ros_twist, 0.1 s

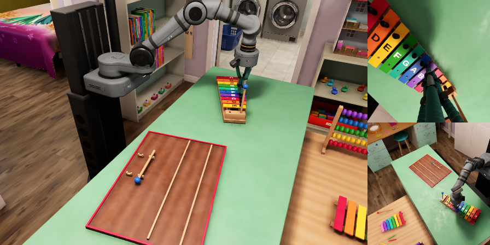R 624 222 69, 1 1 -100, 93 37 1, 2. Base. Camera 874 -888 665, -36 73 -58, 89 46 2

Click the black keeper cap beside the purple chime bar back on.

twist: {linear: {x: -0.001, y: -0.001, z: -0.029}, angular: {x: 0.00, y: 0.00, z: 0.00}}
gripper: {position: 0.000}
cmd_vel: {linear: {x: 0.000, y: 0.000}, angular: {z: 0.00}}
